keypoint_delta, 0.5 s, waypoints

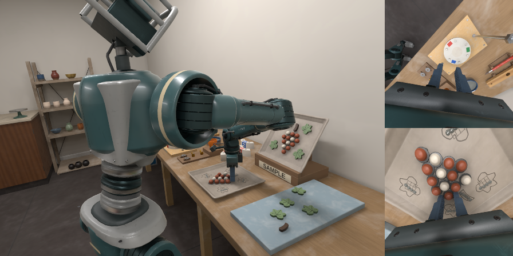R 141 507 927, -1 100 1, 15 -1 99, 24. L -160 306 1369, 1 100 0, 53 -1 85, 30. Base. Camera 528, -2 27 96, 100 8 0

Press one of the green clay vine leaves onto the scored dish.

R523449471513499467488499535 L500500500 B500500500
